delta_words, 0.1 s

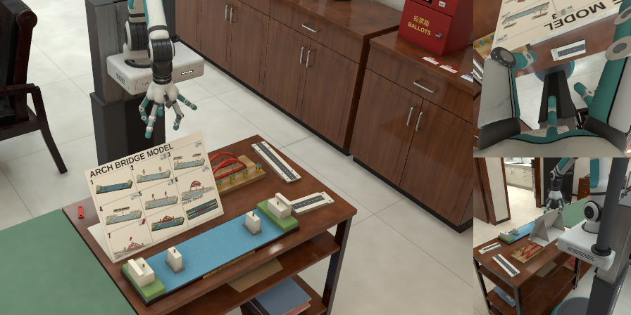R -191 1006 1593, 1 100 -1, -81 1 59, 88, tips 0 -52 147, 113 -36 129, 30 42 147, -30 42 147, -113 -37 129. Base. Camera 1310, 3 58 81, 100 -5 0

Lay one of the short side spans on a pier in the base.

R left 33 down 34 away 10 cw 9 open 1t500501500i500500500m500500500r500500500l499500499
